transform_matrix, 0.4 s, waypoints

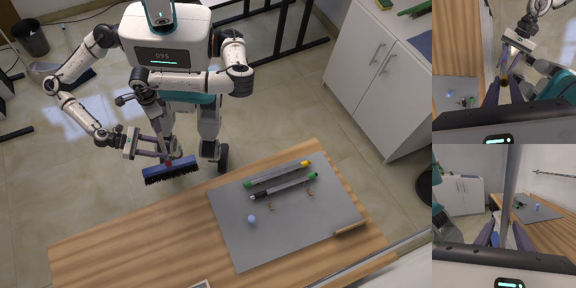R 366 4 135, -7 95 -30, 100 6 -3, 50. L 366 -2 310, 1 0 -100, -78 -62 -1, 23. Base. Camera 985 326 1309, -49 -8 -87, -12 99 -3
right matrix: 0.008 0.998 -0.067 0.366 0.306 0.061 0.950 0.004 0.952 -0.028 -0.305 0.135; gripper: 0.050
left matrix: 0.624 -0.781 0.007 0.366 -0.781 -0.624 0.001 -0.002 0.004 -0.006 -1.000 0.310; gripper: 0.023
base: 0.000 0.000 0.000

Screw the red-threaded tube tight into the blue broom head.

right matrix: -0.008 0.965 -0.261 0.363 0.097 0.260 0.961 0.007 0.995 -0.017 -0.096 0.076
left matrix: 0.625 -0.781 -0.001 0.365 -0.781 -0.625 0.007 0.000 -0.006 -0.003 -1.000 0.168; gripper: 0.000
